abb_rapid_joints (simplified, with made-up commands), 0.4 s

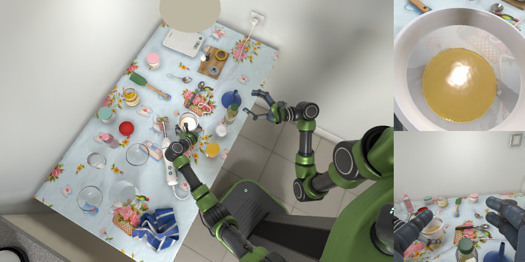R joints 42 -15 135 90 -97 33, 471 -270 312, 97 24 -8, 25 -97 0, 72, tips 0 -45 145, 12 44 147, -12 44 147. L joints -14 21 68 61 -78 39, 654 -69 42, 54 -51 -67, -65 -76 6, 81, tips 0 50 145, 12 -48 147, -12 -48 147. Torso joints 584. Base. Camera 363 231 1264, 19 -24 -95, -73 -68 3
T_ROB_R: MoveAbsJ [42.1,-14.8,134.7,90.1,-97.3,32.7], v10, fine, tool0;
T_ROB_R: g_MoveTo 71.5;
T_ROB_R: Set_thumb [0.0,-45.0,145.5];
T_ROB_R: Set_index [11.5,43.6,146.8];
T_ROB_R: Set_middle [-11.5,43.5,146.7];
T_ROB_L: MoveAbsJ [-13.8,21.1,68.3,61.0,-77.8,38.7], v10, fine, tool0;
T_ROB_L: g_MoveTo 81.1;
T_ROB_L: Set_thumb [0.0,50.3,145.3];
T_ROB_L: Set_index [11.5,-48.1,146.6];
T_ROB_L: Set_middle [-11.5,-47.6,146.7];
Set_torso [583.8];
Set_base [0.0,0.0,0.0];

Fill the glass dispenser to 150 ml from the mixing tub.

T_ROB_R: MoveAbsJ [42.2,-14.9,134.8,90.2,-97.4,32.7], v10, fine, tool0;
T_ROB_R: g_MoveTo 72.3;
T_ROB_R: Set_thumb [0.0,-45.3,145.5];
T_ROB_R: Set_index [11.5,44.5,146.8];
T_ROB_R: Set_middle [-11.5,44.2,146.7];
T_ROB_L: MoveAbsJ [-13.8,20.7,75.9,59.9,-81.3,45.0], v100, fine, tool0;
T_ROB_L: g_MoveTo 66.1;
T_ROB_L: Set_thumb [0.0,29.2,143.5];
T_ROB_L: Set_index [11.5,-30.7,145.5];
T_ROB_L: Set_middle [-11.5,-30.2,145.5];
